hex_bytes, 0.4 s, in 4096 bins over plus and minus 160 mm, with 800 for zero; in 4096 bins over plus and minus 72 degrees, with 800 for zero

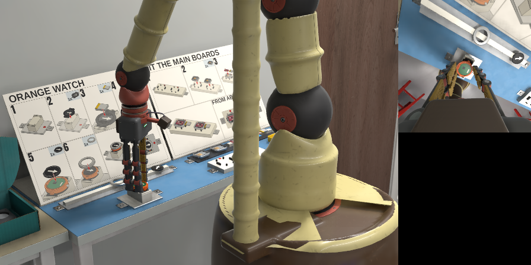R -169 663 1406, -1 100 1, 33 -1 95, 44. Camera 721, -1 36 93, 100 2 0

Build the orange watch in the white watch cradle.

7F2800845800800800B8C
